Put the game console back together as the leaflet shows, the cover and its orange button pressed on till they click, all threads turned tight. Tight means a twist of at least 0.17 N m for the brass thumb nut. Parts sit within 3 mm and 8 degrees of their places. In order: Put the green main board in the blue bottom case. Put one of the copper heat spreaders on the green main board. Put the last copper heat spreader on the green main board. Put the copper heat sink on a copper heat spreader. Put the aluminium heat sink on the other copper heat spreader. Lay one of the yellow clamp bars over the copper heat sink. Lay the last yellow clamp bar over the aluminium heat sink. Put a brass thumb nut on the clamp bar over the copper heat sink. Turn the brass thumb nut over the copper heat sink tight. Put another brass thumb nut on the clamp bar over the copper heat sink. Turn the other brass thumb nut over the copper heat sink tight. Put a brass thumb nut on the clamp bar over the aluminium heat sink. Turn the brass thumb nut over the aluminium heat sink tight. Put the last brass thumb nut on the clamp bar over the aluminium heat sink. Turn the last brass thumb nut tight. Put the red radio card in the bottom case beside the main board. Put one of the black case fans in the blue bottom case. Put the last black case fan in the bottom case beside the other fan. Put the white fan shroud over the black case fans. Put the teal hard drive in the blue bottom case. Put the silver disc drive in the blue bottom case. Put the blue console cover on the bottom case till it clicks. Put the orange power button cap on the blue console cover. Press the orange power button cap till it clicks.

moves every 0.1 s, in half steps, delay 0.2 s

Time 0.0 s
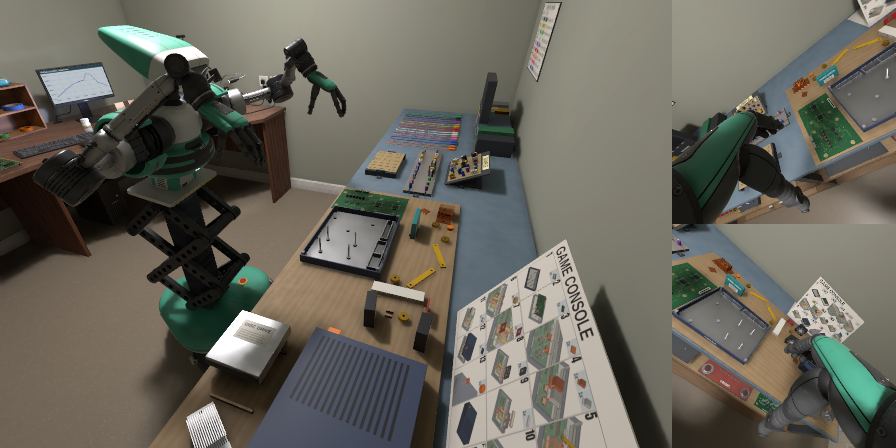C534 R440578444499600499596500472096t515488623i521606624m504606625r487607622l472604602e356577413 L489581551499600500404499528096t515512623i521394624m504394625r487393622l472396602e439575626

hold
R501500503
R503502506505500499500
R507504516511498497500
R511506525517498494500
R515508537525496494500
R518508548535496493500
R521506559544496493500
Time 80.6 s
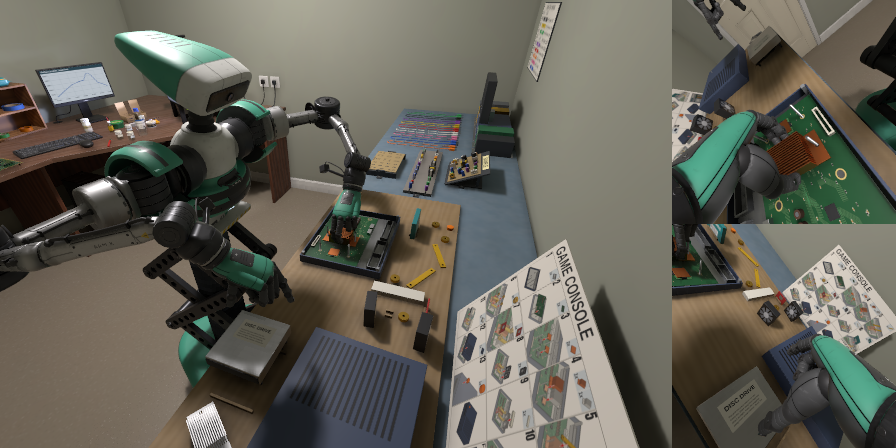C534 R462620366500600500600500509071t515488623i515605624m506543574r490540566l479539560e355586354 L501648460499600501534500594045t515484624i523424625m506424625r490458556l478458551e490583560

R493504484500506500500t499508501i500497501 Lt501485498i500507500m499508499r500499499
R483508467500516500500t499509502i500491502 L500500500500498500500t500496500i500502500m500502500r500499500
R474512450500526500500t500508501i500490502 Lt500501500i500499500m500499500r500501500
R467516438500536500500t500505500 L499498502500502500500t500501500m500499500r500501500
R461520424500552500500t500504501i500497501m500500499l500500499 L499494502t500501500i500498500m500498500
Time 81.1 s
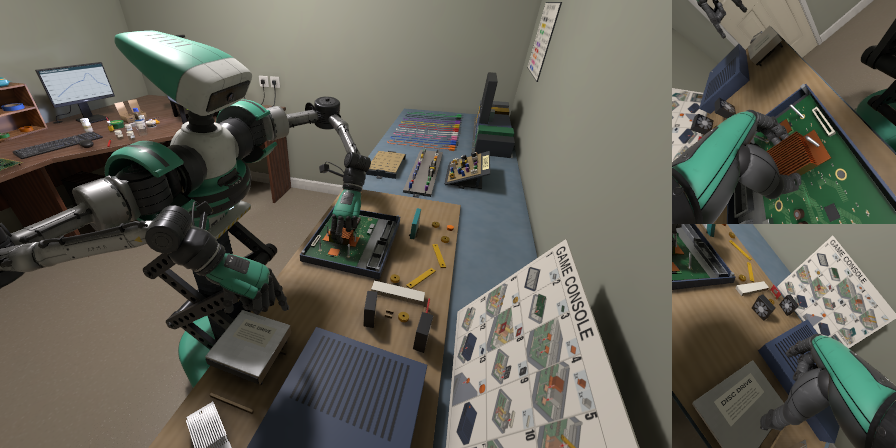C534 R459621361500600500600500502061t515495624i515599625m506543574r490540566l479539560e353586355 L501648460498600501533500594047t515485625i524424625m506423625r490457556l478458551e490583560

R455524411500564500500t500501500i500499500m500500501l499500500 L500488500t500502500i500498500m500498500
R452526404498570499500t500503500i500498500m500501500e469496526 L500478500t500505500i500494500m500494500r500500502l500501501
R450528401497574501500t500507500i500494500m500500497r500500497l500500498e478500517 L500468500500498500500i500495500r500499504l500501504
R452534404499572502500t500499499i500501499m500499500r500500501l501500500e488498509 L500460504500492500500r500501505l501502504
R455540411499564502500m500500501r500500501e496496502 L503454511500484500500t500501500r500501503l500500504
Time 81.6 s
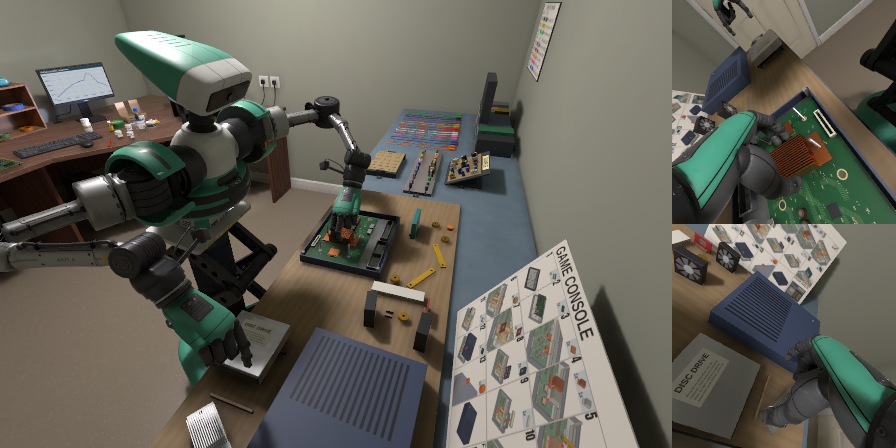C534 R449628339500600501588500452053t515501625i515593626m506544574r490540566l478539560e343584362 L501645460498600501534500594056t515489625i524418625m506418626r490458557l478459551e490583560

R463550429497546501500m500500502 L506454529500474500500r500502504l500500502
R475556448497530501500t500498500i500501500 L513452549500464500500l500500502
R487554471 L517456570500452500500r500501503
R494546490500506500500 L520462584500442500500r500500502l500500502
R497526498 L522470592500436500500
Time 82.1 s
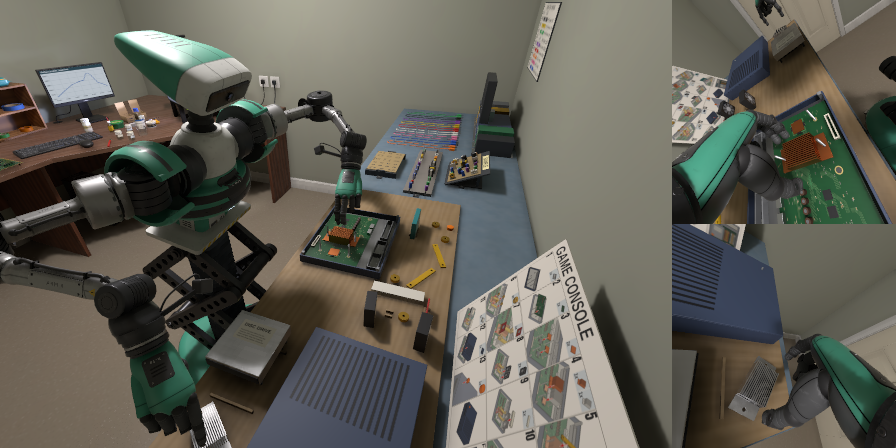C534 R439640320500600500559501419055t515499624i515595625m506543574r490540566l479539560e342584363 L503633468499600500512500599060t515491624i524417625m506416625r490460564l478460557e484579568

L525476596501432498500r500499501
R500500500 L524478598501432498500l501500501
L524478598500436500500
L524478593500444500500l501501501
L523480588503454499500
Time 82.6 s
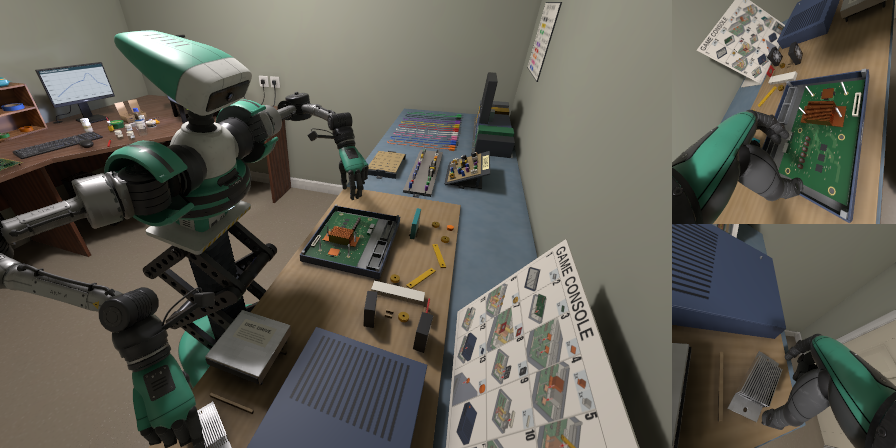C534 R439645319500600501558500418055t515499624i515595625m506543574r490540566l479539560e342583362 L509626492500600499454501589060t515491624i524417625m506416625r490460566l478460559e462584587

L520484577503470499500e450522514
L517486566503482499500e460522509
L513488552502492501500
L512490539
L506498522
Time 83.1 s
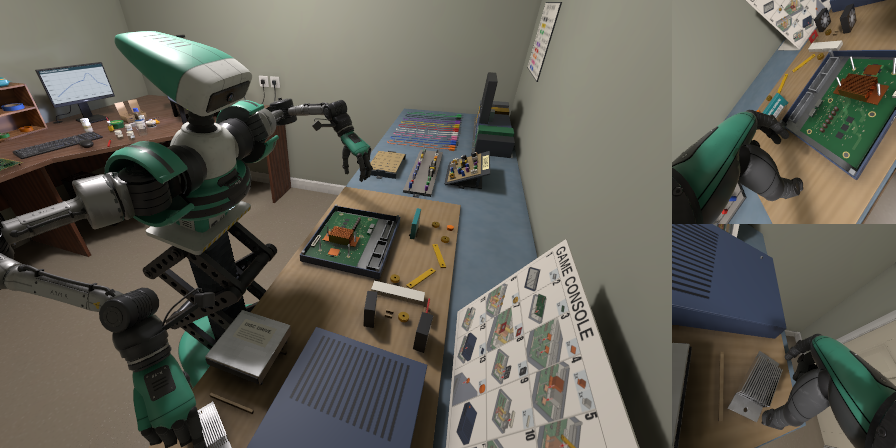C534 R439645319500600500558500419055t515499624i515595625m506543574r490540566l479539560e342584362 L514622512500600500429501570060t515491624i524417625m506416626r490460566l479461559e445591593

L502498508
hold
hold
R500508500498498499500
R502518501
R502526501
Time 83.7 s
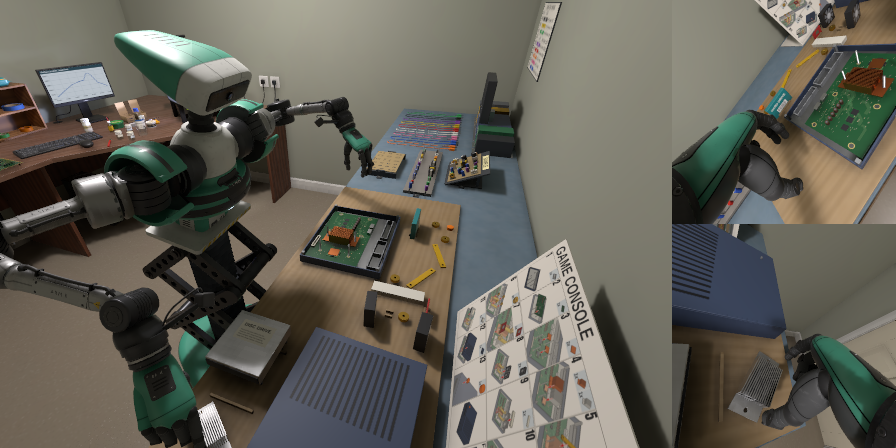C534 R439645319500600500558500419055t515499624i515595625m506543574r490540566l479539560e343583362 L515621516500600500429500570060t515491624i524417625m506416625r490460566l479461559e443592594

R502528501
R500524500
R500518500t500504500i500497500
R500510500500502500500t500506500i500495500
Rt500506500i500495500
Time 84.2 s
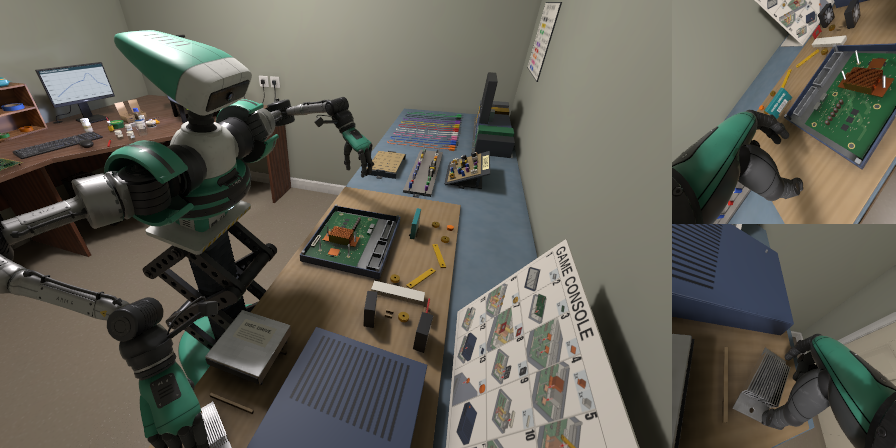C534 R439651320500600500559500419055t515499624i515595625m506543574r490540566l479539560e343583362 L515621516500600500429500570060t515491624i524417625m506416625r490460566l479461559e443592594

Rt500506500i500495500
R500500500500498500500t500505500i500495500
Rt500505500i500495500
Rt500505500i500495500
Rt500499500i500495500
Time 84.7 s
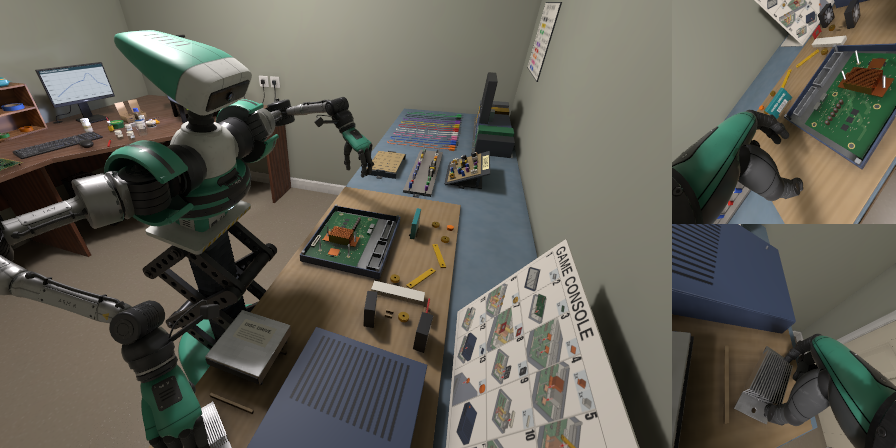C534 R439652320500600500558500419044t515506624i515588625m506543574r490540566l479539560e344583361 L515621516500600500429500570060t515491624i524417625m506416625r490460566l479461559e443592594

Rt500506500i500494500m500500499
Rt501518499i502483499m500500497r500500498l500500498
Rt502529496i503474496r500500497
R500498500t502531495i503472495m500500497r500500497l501500497
R500494500t502531494i502470494m500500497r500500497
R500490500m500500497r500500497l501501497
R499484502m500500497r500500497e495506504
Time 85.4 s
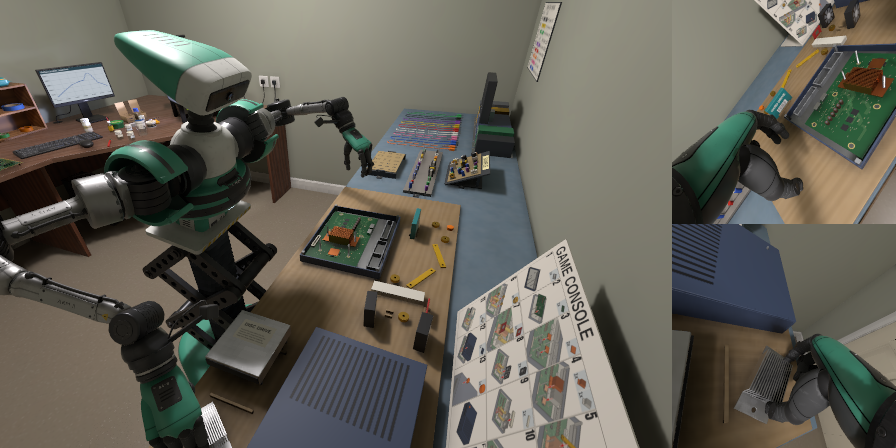C534 R439652319500600500559500419038t515510624i516583625m506543571r490540563l479539557e344583361 L515621516500600500429500570060t515491624i524417625m506416626r490460566l479461559e443592594

R501476503m500500497r500500497l500500498e495506504
R502462501500498500500m500500497r500501497l500500498e495504504
R502450504500496500500
R507438511500494500500m500500497r500501498l500501498
R515432525500492500500
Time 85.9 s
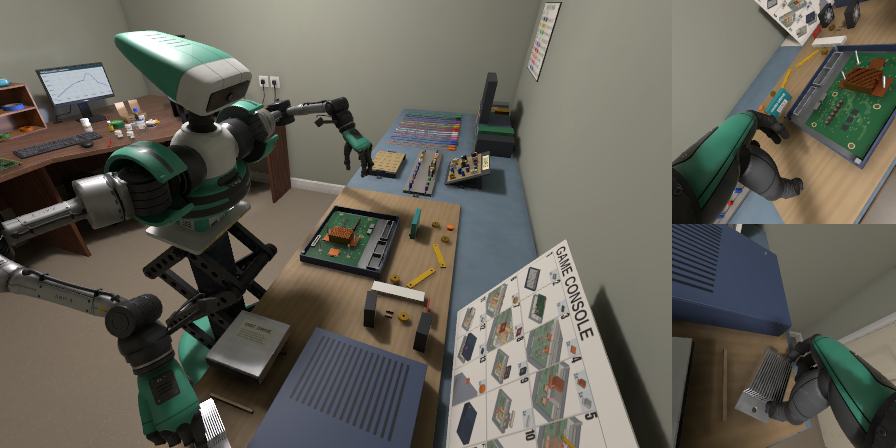C534 R439647320500600500559500419038t515511624i515583625m506544566r490540559l479540553e343584362 L515621516500600500429500570060t515491624i524417625m506416626r490460566l479461559e443592594

R533434547500490500500
R547446565500488500500m500501499r499501499l500501499
R558468578500486500500
R561486585500486500500e542508469
R563496590500484500500m500501500r500502499e553508466
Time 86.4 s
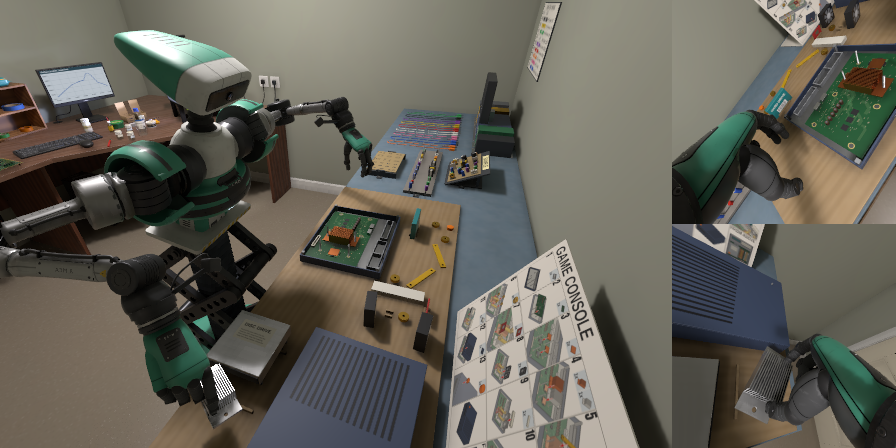C534 R445632329500600499565499424038t515511624i515583625m506544563r490541557l479541551e344583361 L515621516500600500429500570060t515491624i524417625m506416626r490460566l479461559e443592594

R563498590500484500500e561506464
R563500590502484501500
R564498589503484499500
R561500589503482499500
R560500591501482498500
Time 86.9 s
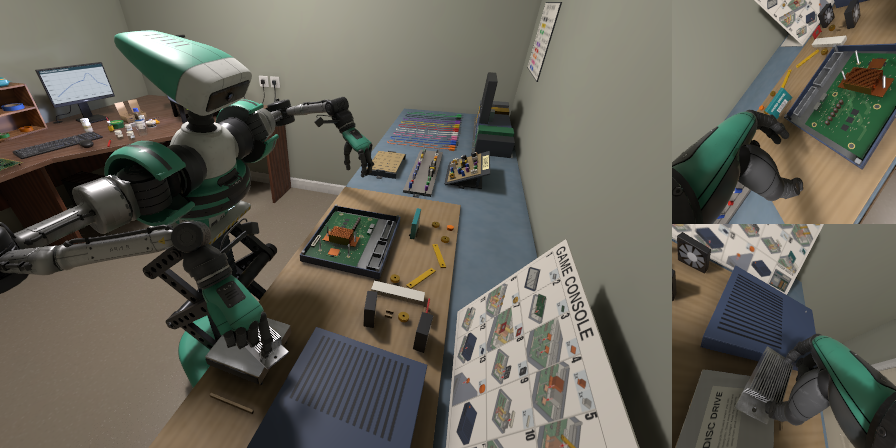C534 R462630352500600499575499434039t515511624i515583625m506545563r490543555l478542551e358585352 L515621516500600500429500570060t515491624i524417625m506416625r490460566l479461559e443592594

R555500593500482500500
R550498597500482500500
R546498599501484498500
R541498601501484498500e597502497
R534500604500484500500e598498502
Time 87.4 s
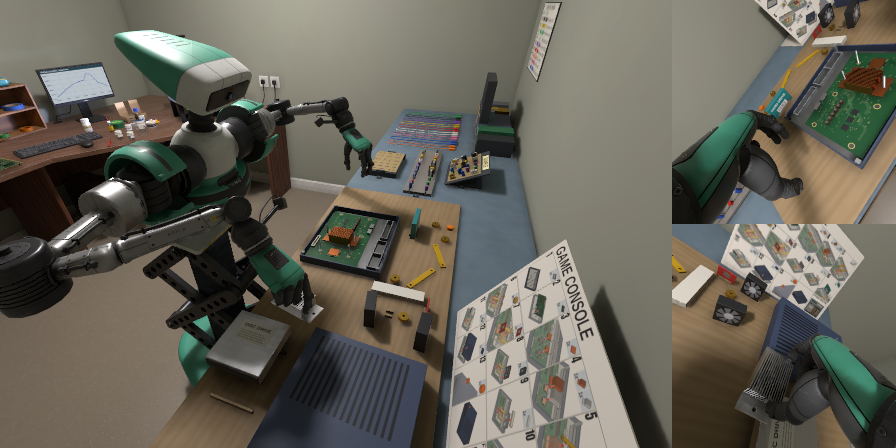C534 R476630376500600500585500447039t515511624i515583625m506545563r490543555l478542551e381586345 L515621516500600500429500570060t515491624i524417625m506416626r490460566l479461559e443592594

R531498604500484500500e601498511
R529500605501486498500e603502522
R526500606501486498500e602502528
R526500606502488501500
R526498606502490501500
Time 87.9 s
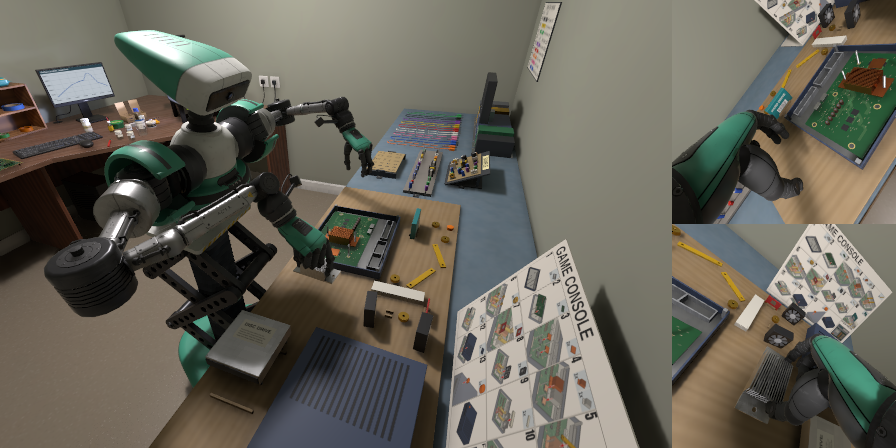C534 R485630403501600500591499459039t515511624i515583625m506545563r490543555l478542551e407587347 L516621516500600500429500570060t515491624i524417625m506416626r490460566l479461559e443592594

R526500601501492498500
R523502595501494498500e588500559
R520506584e574498555
R517512570
R511520548
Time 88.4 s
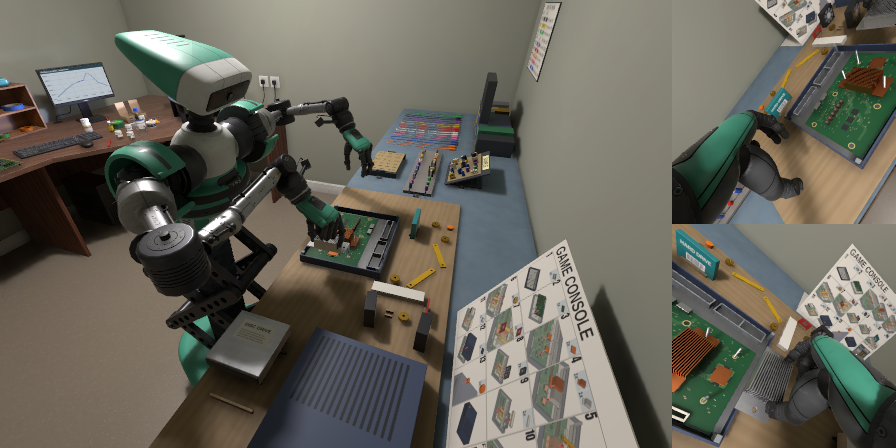C534 R491630428501600500594500466039t515511624i515583625m506545563r490543555l478542551e434588359 L516621516500600500429500570060t515491624i524417625m506416626r490460566l479461559e443592594

R506524529
R502516513
R500504504
hold
Rt501530494
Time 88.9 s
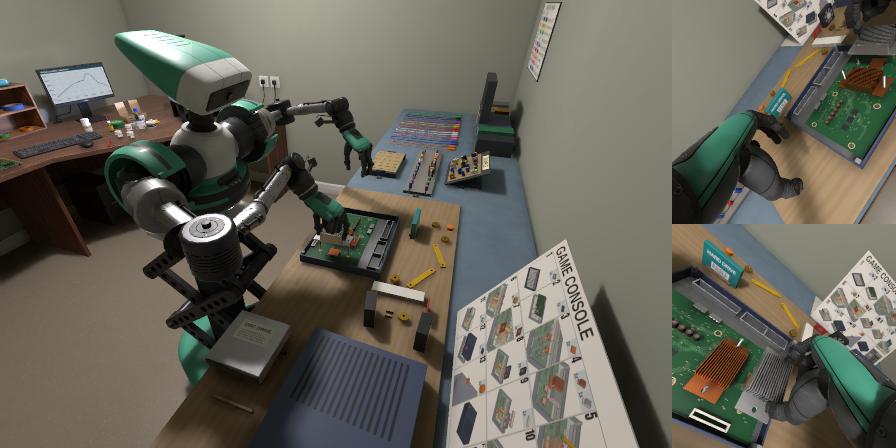C534 R495635442500600501594500467039t515511624i515583625m506545563r490543555l478542551e443590368 L516621516500600500429500570060t515491624i524417625m506416626r490460566l479461559e443592594

hold
hold
R500500500
R502504501497502501500
R502506501
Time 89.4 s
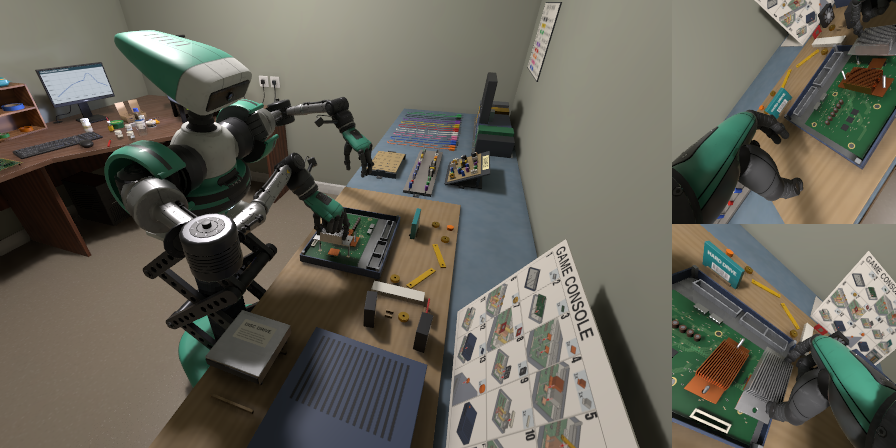C534 R495635442501600501594500467039t514511624i515583625m506545563r490543555l478542551e443590368 L515621516500600500429500570060t515491624i524417625m506416625r490460566l479461559e443592594

R502508501
R500508500
R498508499
R498506499
R500506500
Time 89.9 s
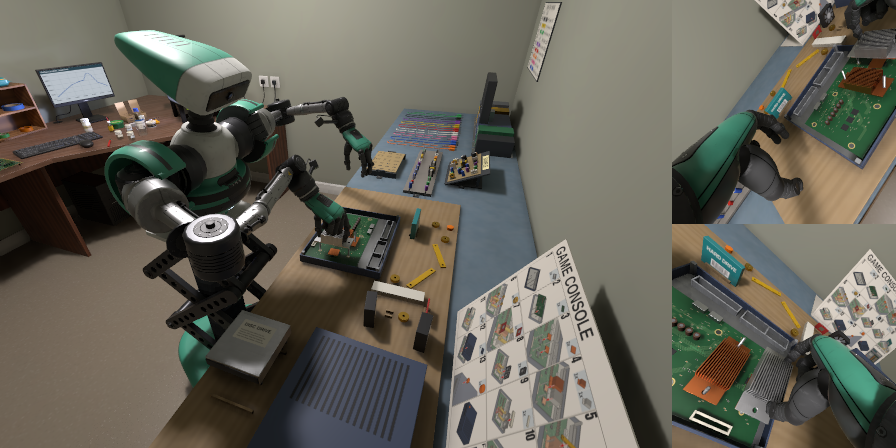C534 R495637442500600500594500466039t514511624i515583625m506545563r490543555l478542551e444591369 L515621516500600500429500570060t515491624i524417625m506416626r490460566l479461559e443592594

R500506500
R500508500
R500510500
R500510500
R500510500
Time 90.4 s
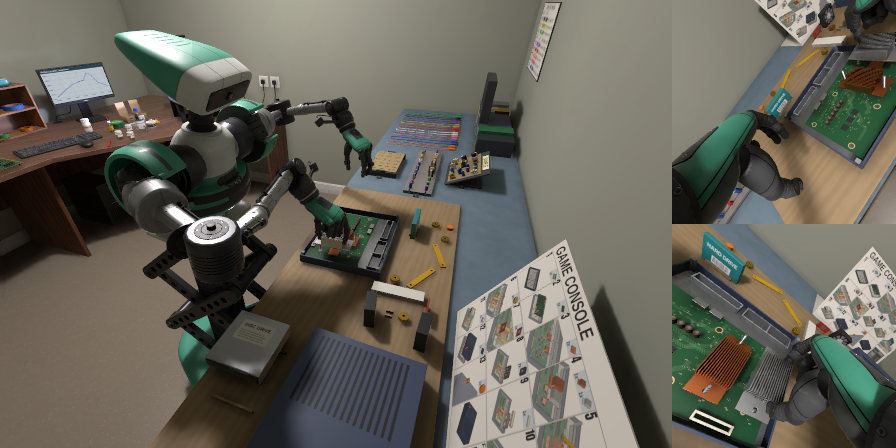C534 R495639442500600499594500466039t514511624i515583625m506545563r490543555l478542551e444592369 L515621516500600500429500570060t515491624i524417625m506416625r490460566l479461559e443592594

R500510500
R498510499
R498510499
R498512499
R500512500
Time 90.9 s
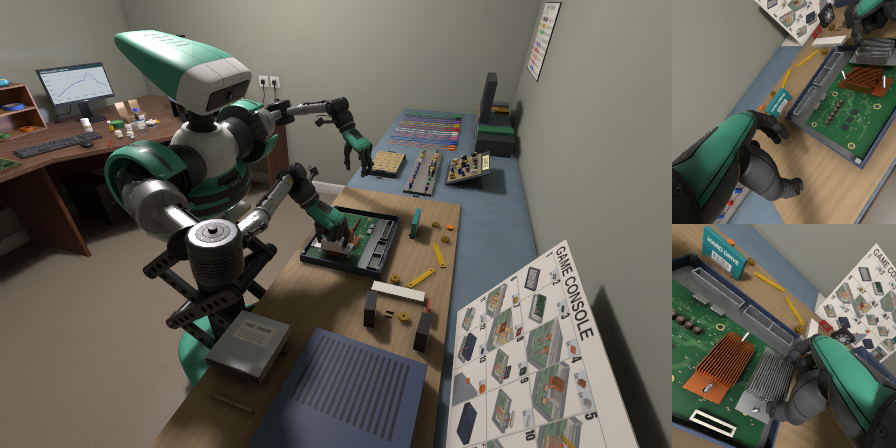C534 R495642442500600500594500466039t514511624i515583625m506545563r490543555l478542551e444593369 L515621516500600500429500570060t515491624i524417625m506416625r490460566l479461559e443592594

R500510500
R500508500e502498501
R500510500e502498501
R500510500
R499510502
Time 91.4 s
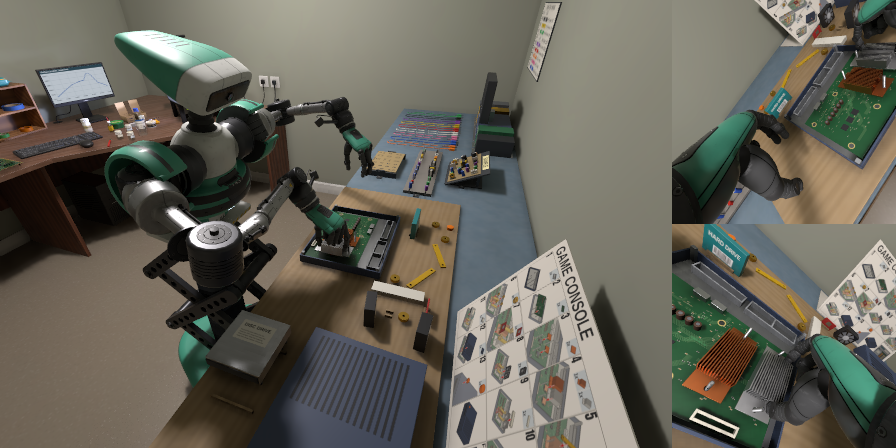C534 R495645442500600500594500466039t514511624i515583625m506545563r490543555l478542551e444594369 L515621516500600500429500570060t515491624i524417625m506416626r490460566l479461559e443592594

R498506499
R498504499
R500502500
R500502500
hold
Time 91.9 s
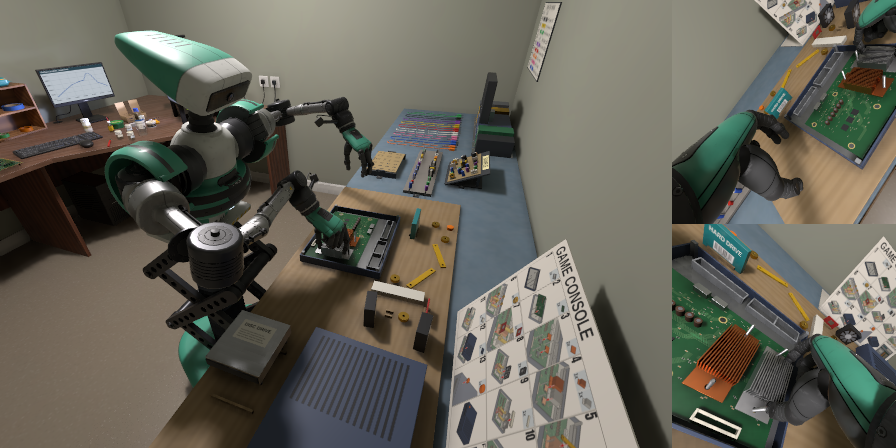C534 R495648442500600500594500466039t514511624i515583625m506545563r490543555l478542551e444595369 L515621516500600500429500570060t515491624i524417625m506416626r490460566l479461559e443592594

hold
Li500498500m500501500
Lt500505501i498493501m499512496
Lt500512501i495486501m499530480
Lt500518499i494484499m500535462
Lt500515497i494487497m501525460
Rt503530494 Lt500509498m501510475
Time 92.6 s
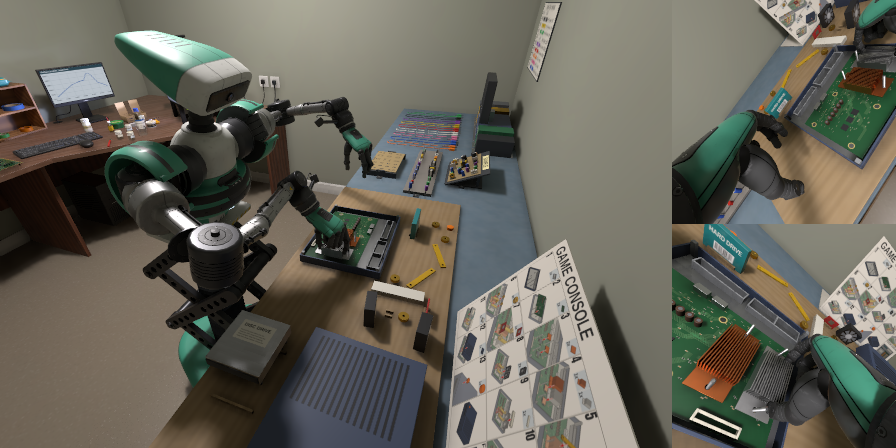C534 R495648442500600500594500466039t514511624i515583625m506545563r490543555l478542551e444595369 L515621516500600500429500570062t515497626i521408627m505432618r490460566l479461559e443592594

hold
Lm500500494
hold
hold
hold
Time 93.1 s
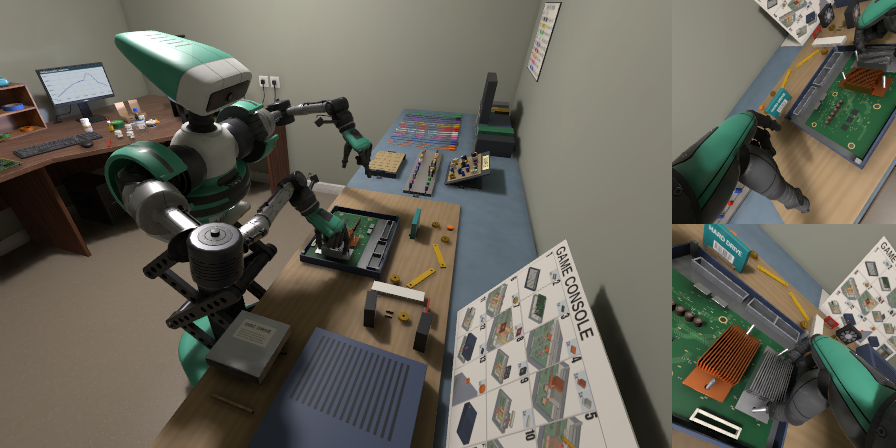C534 R495648442500600500594500466039t515511624i515583625m506545563r490543555l478542551e444595369 L515621516500600500429500570072t515512623i516395624m506457577r490460566l479461559e443592594

hold
R500500500500498500500t501515499i501485499 L510502487500498500500t500490502i499512502
Rt499500500i500499500 L520504474500496500500t500484501i499517498
Rt500499500i500501500 L531506460500492500500t500485499i500516495
R500498500500502500500t500499500i500501500 L538508451500488500500t500490494i500512488
R500492500t500499500i500502500 L547510440500486500500t500491488i501511486
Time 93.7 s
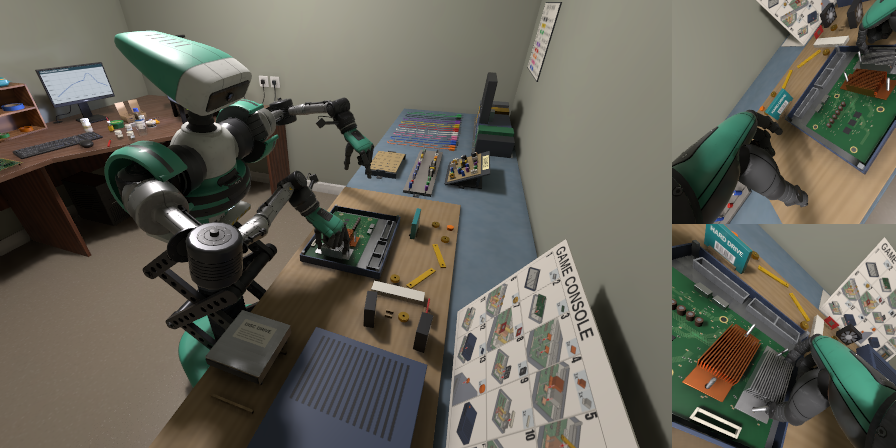C534 R495648442500600500594500467040t515510624i514584625m506545563r490543555l478542551e443595369 L517621514500600500428500570056t515503625i515407625m506457574r490460566l479461559e446591593

R500486500t500498500i500502500 L555510430500482500500t501490485i502510490
R500478500t500492500i500508500m500499504r500498504l500499503 L560512422499478497500t501490488i502510495
R500472500t500493500i500506500m500498507 L564512419499476497500t501488494i501509499e592462438
R499462495500498500500t501496500i501503500m500498508r500498507l501498506 L565514418498474499500t501490498e588464426
R498454487500494500500m500500506r500500504 L566512416499472497500t500496500e584464417
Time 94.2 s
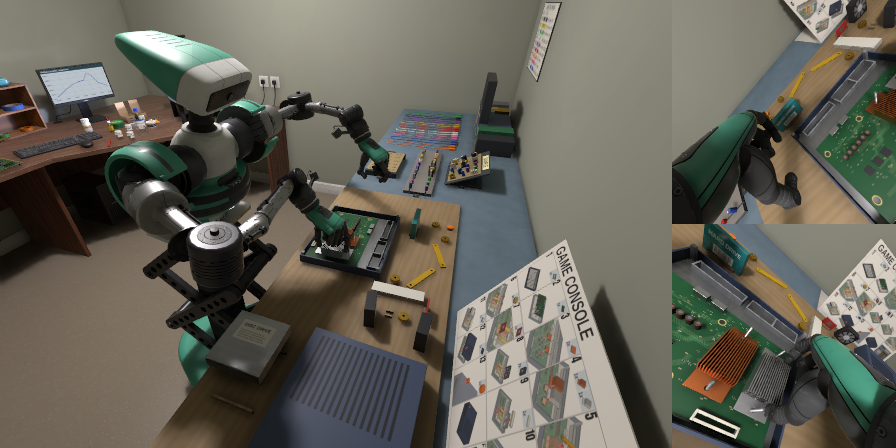C534 R495645442500600500594499466047t514505624i514589625m506545564r490543556l478541552e444594369 L530624498499600500419499558028t516484609i517427608m506457574r490460566l479461559e467583584

R495452465499492502500t500501500m500500504r500500504l500500503 L564514415499470497500
R492454442501490503500l500500502 L566512416499470497500t500501500
R489462419502486501500r500500502l500500502 L566512416499470497500t500499499
R489470405500484500500m500500501 L566512416499472497500i500503499m500500499
R485476396500482500500r500499501 L566512416501472498500i500500499m500499500e544494389
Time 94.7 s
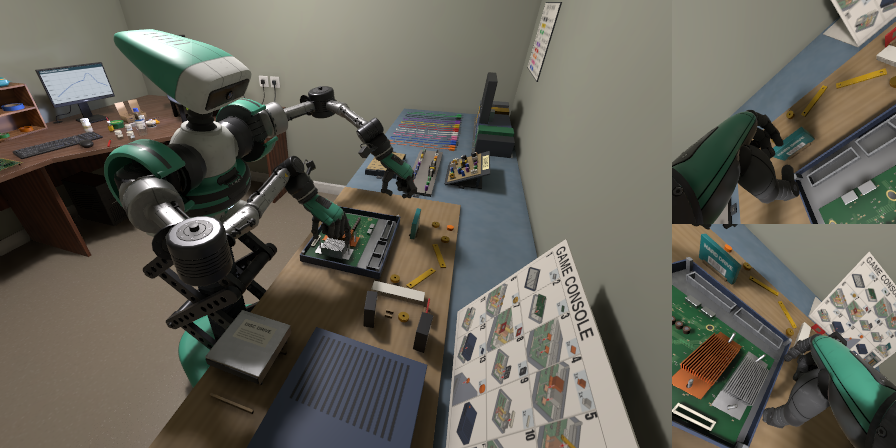C534 R494635437500600499595500470051t515502624i515592625m506543573r490541564l478540558e438589363 L546628478499600500408499539017t517477607i517432608m506457574r490460566l479461559e488575562

R480482396500482500500r500499501e382490444 L565514418500474500500t501498500m500500501e537498382
R476482395500482500500e378490456 L564524419499476497500i500499500m500500501e528510382
R469482398500480500500e375490468 L561536424499478497500e517522385
R458484401502480501500 L550556439499480497500e510534397
R451482406502480501500 L539566453499484497500e502542418
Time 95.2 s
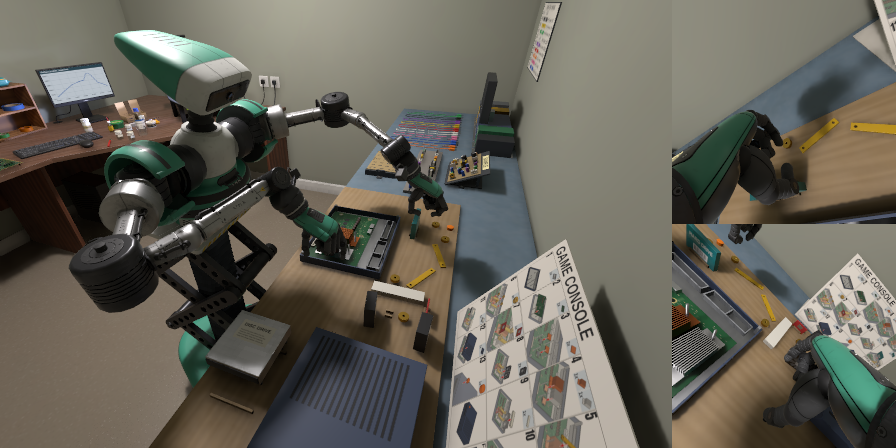C534 R490628409500600499599500487051t515502624i515592625m506543574r490540566l478539559e409586347 L565632454499600500401499514015t517474606i517432607m506457575r490460566l479461559e499575532

R443482411500482500500 L524572470e499540443
R439484415500484500500 L513568487
R436484420499486502500 L506556497
R435486425499488502500 L503544499
R444486434500492500500 L502524501
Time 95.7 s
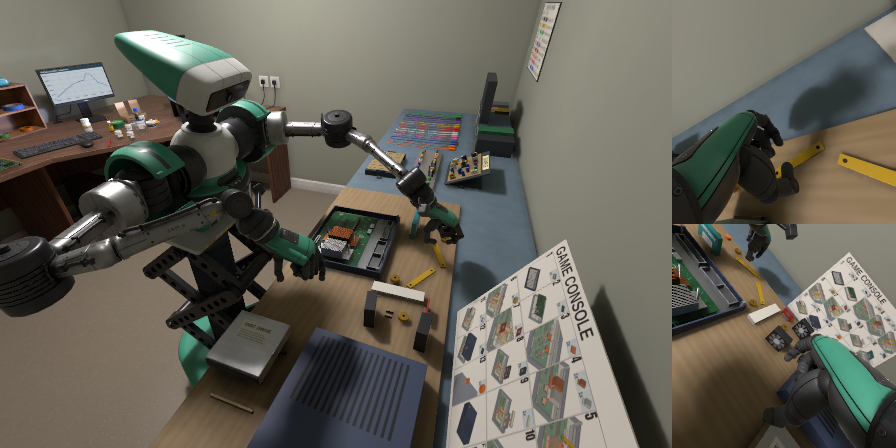C534 R479624387500600500600500502051t515502624i515592625m506543574r490540566l478539559e376585346 L573648443499600500400499503014t518474606i517432607m506457575r490460566l479461559e500584513

R452488444
R461492456
R471494467
R485496482
hold
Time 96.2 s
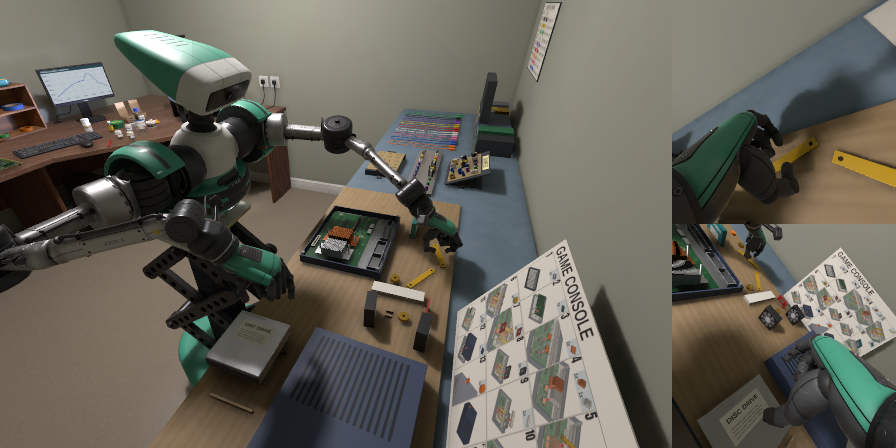C534 R464621369500600500600500509051t515502624i515592625m506543574r490540566l478539559e356584353 L574655443500600500400500503014t518474606i517432607m506457575r490460566l479461559e500588511

hold
hold
L500502500500498500500
L503504499500496500500
L503508499
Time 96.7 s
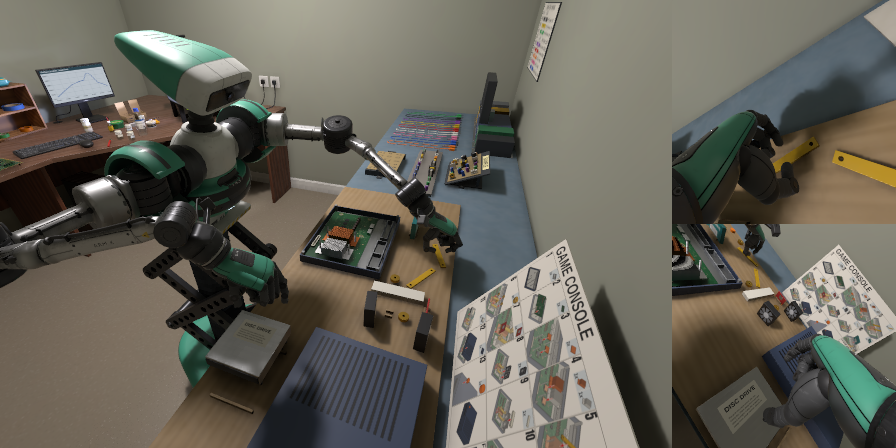C534 R462620366500600500600500509051t515502624i515592625m506543574r490540566l478539559e354584354 L574655443500600500400500503014t518474606i517432607m506457575r490460566l479461559e500588512

L501510498
L500512500
L500512500
L500512500
L498512499
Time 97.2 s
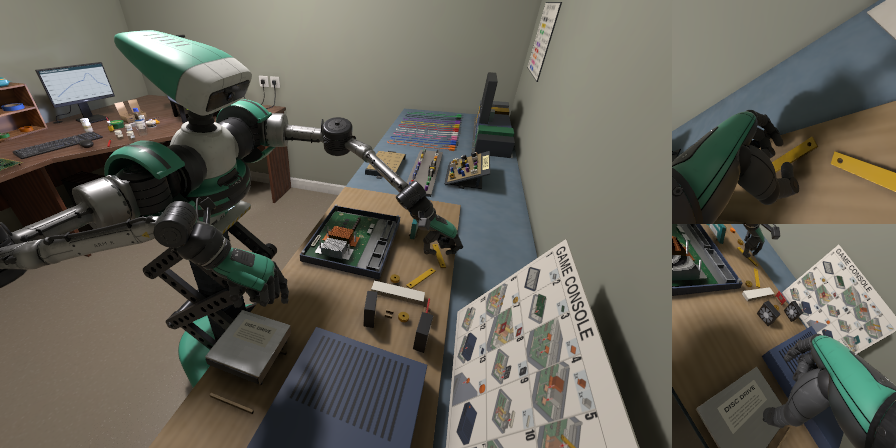C534 R462620366500600500600500509051t515502624i515592625m506543574r490540566l478539559e355584354 L574657443500600500400500501014t518474606i517432607m506457575r490460566l479461559e500589510

L500510500
L499506502
L499504502
L500506500
L500506500
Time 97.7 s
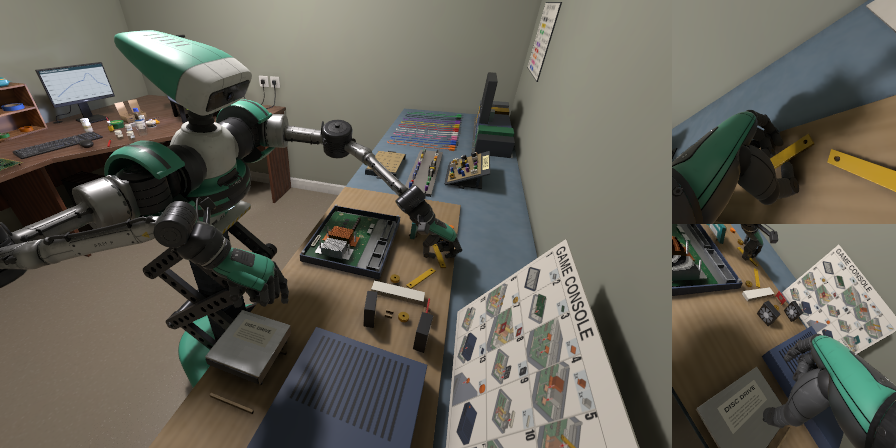C534 R462620366500600500600500509051t515502624i515592625m506543574r490540566l478539559e355584354 L574660442500600500400500501014t518474606i517432607m506457575r490460566l479461559e500590510

L500500500
hold
hold
hold
Li500499501
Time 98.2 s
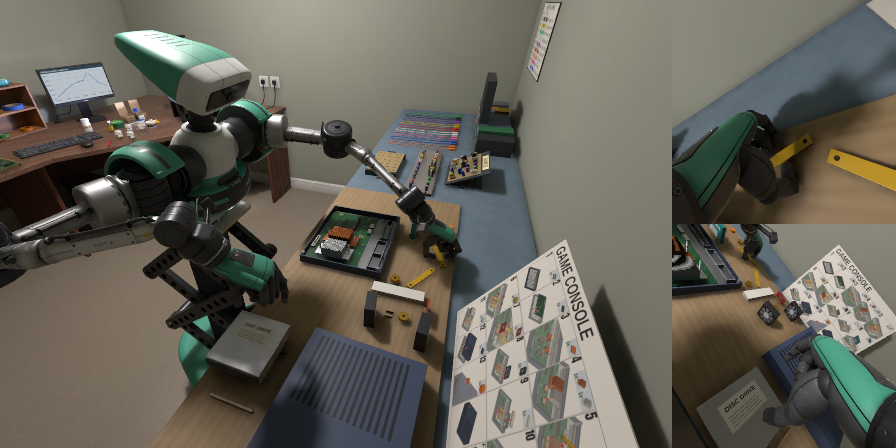C534 R462620366500600500600500509051t515502624i515592625m506543574r490540566l478539559e355584354 L574661443500600500400500501014t518473606i518433607m506457575r490460566l479461559e500591509

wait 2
Li499499501
L498502499t500499500i500501501
Lt500495500i500505500
L498502499499500502500
Li501505500
Li501505500
Lt500499500
Lt500498500i500505500
Lt500497500i500502500
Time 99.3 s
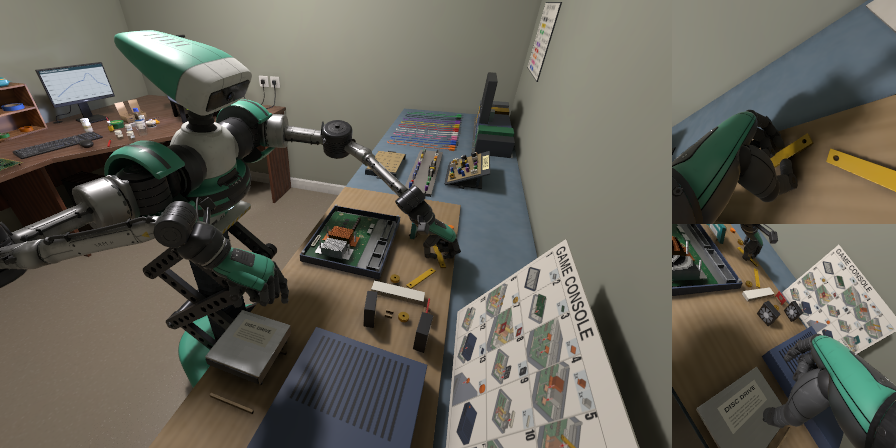C534 R462620366500600500600500509051t515502624i515592625m506543574r490540566l478539559e355584354 L574661442500600500400500501007t518469606i518437608m506457575r490460566l479461559e500591510

Lt500501500i500501500
Lt500499499i500502499m500500498r500500499l500500499
Lt500498498i500504498m500500497r500500497l500500497
Lt501496498i501504498m500500497
Lm500500497r500500497l501500497
Lm500500497r500500497
L500502500t500497499m500500497l501499498
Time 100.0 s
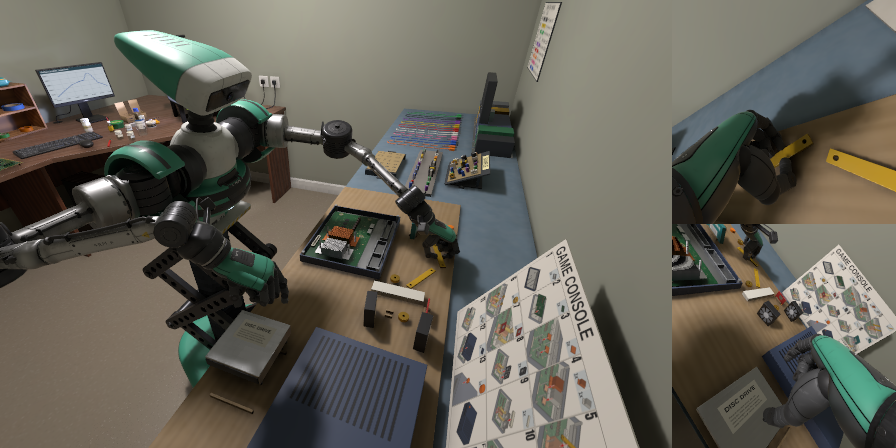C534 R462620366500600500600500509051t515502624i515592625m506543574r490540566l478539559e355584354 L574661442500600500400500501004t518467606i518440607m506457571r490460563l479461557e500591510

Lm500500497r500500497l500500498
L500498500
L500494500m500500497r500499498l500499498
L500490500
L500482500
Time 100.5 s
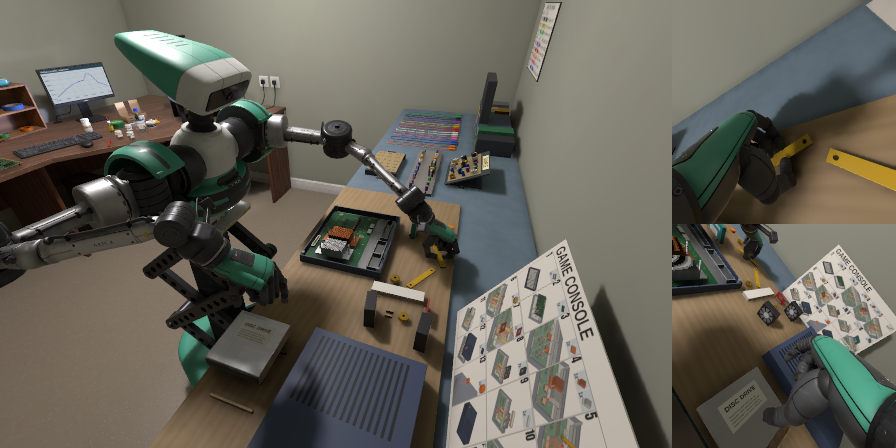C534 R462620366500600500600500509051t515502624i515592625m506543574r490540566l478539559e355584354 L574661442499600500400499501004t518467606i519440607m506456567r490460559l479461554e500591510

L499468502500508500500m500499499r499499499
L497450501500520500500
L488434505500534500500
L475426506500544500500
L456430511500554500500e501462577
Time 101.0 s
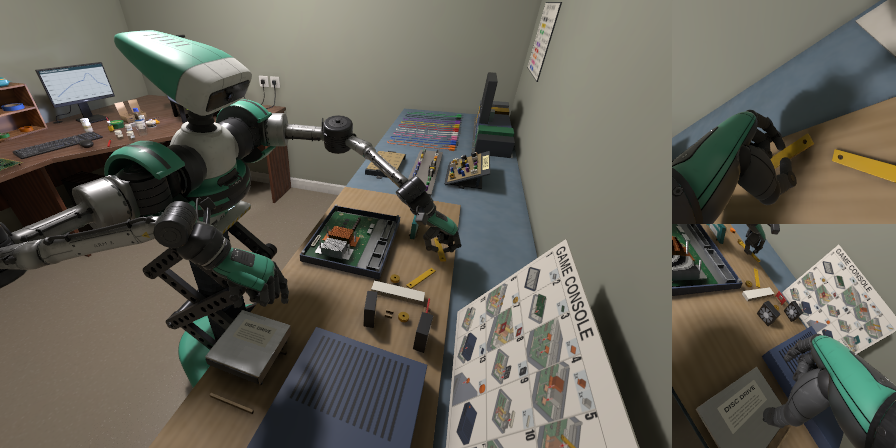C534 R462620366500600500600500509051t515502624i515592625m506543574r490540566l478539559e355584354 L574653442500600500401500511004t518467606i519440607m506456564r490458558l479459552e500588513

L438442515500560500500
L426462519500564500500
L423480520501564503500
L423492520501564503500
L422498519501564503500
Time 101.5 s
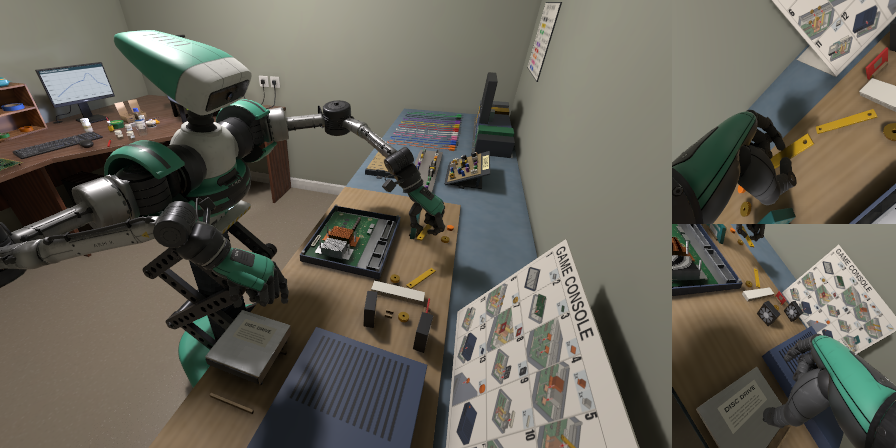C534 R462620366500600500600500509051t515502624i515592625m506543574r490540566l478539559e355584354 L560638446501600500419500558004t518467606i519440607m506455564r490458558l479459552e500581533

L422500519499564502500e485508554
L422502519501566503500
L421502520501566503500
L419502519501564503500
L414500519501564503500
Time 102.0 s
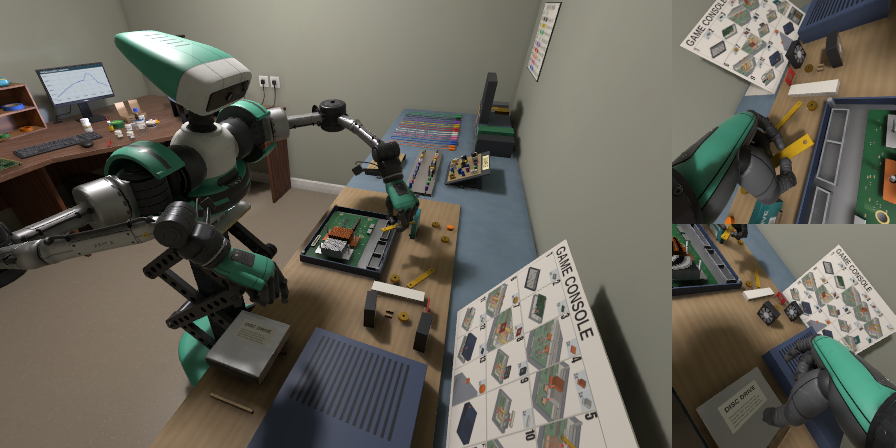C534 R462620366500600500600500509051t515502624i515592625m506543574r490540566l478539559e355584354 L542638450500600500458500591004t518467606i519440607m506455564r490458558l479459552e496583548

L409500521501564503500
L403502522501562503500e489508523
L401504525501558503500e487504525
L408508522501542503500e487504522
L419514519501522503500
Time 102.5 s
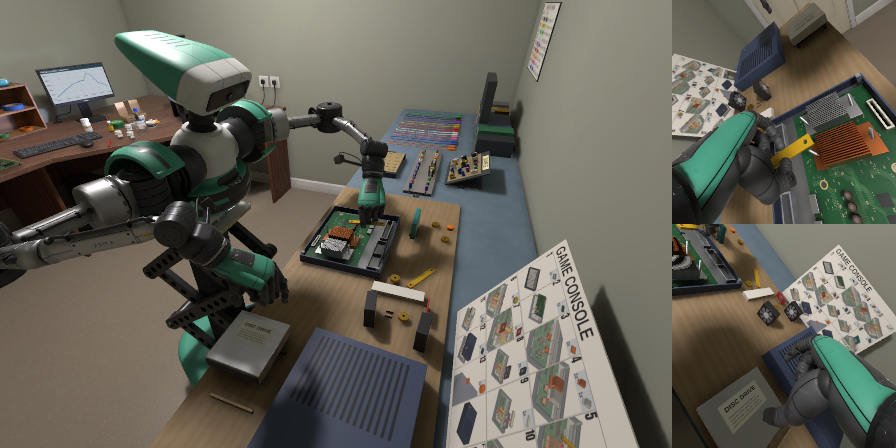C534 R462620366500600500600500509051t515502624i515592625m506543574r490540566l478539559e355584354 L519638456500600500514500599004t518467606i519440607m506455564r490458558l479459552e493587556

L438520515
L459526511501502503500
L481520505
hold
L498500499
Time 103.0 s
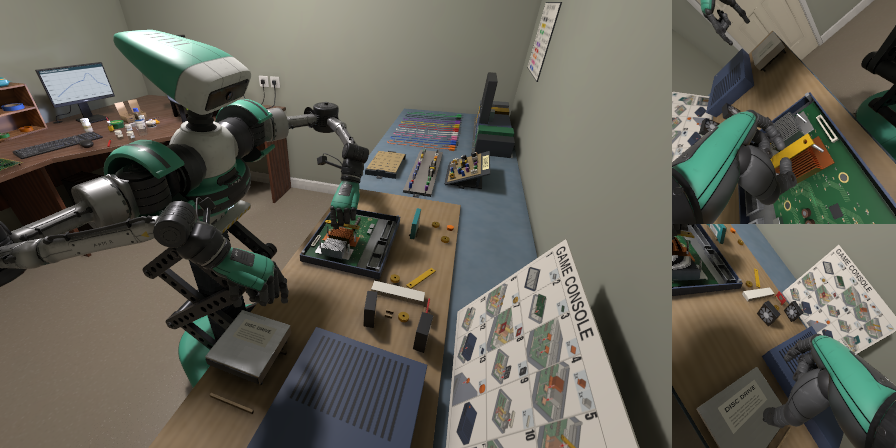C534 R462620366500600500600500509051t515502624i515592625m506543574r490540566l478539559e354584354 L500642460500600500533500594004t518467606i519440607m506455564r490458558l479459552e489588562

hold
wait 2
L500500500
L501502503501500498500
L501506503
L501508503499500497500
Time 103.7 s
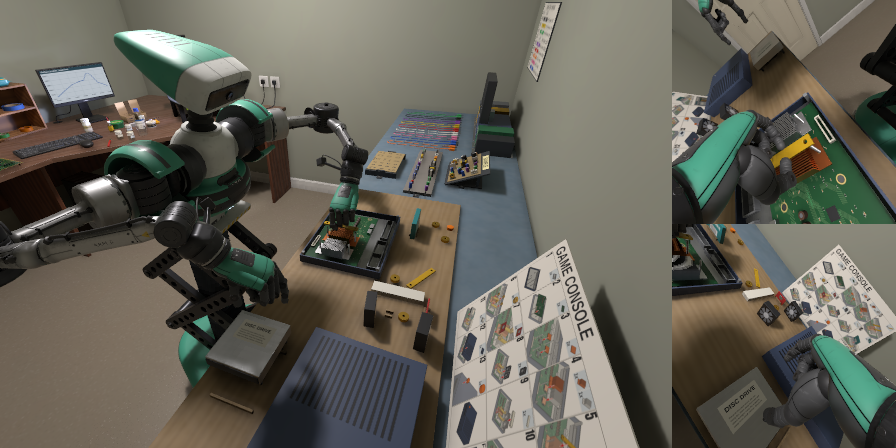C534 R462620366500600500600500509051t515502624i515592625m506543574r490540566l478539559e355584354 L500643460499600501533500594004t518467606i519440607m506455564r490458558l479459552e489589562

L500510500
L500508500
L500506500
L499506502
L499506502
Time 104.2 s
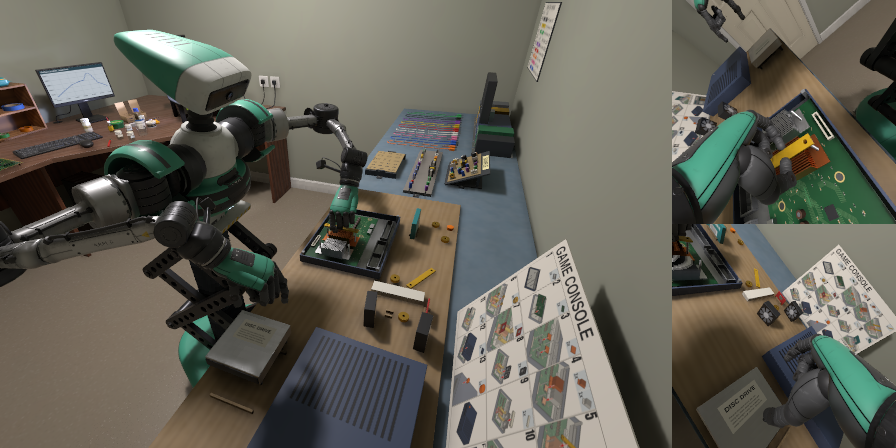C534 R462620366500600500600500509051t515502624i515592625m506543574r490540566l478539559e355584354 L500645461501600501533499594004t518467606i519440607m506455564r490458558l479459552e489589562

L500508500
L500508500
L500508500
L500506500
L500506500
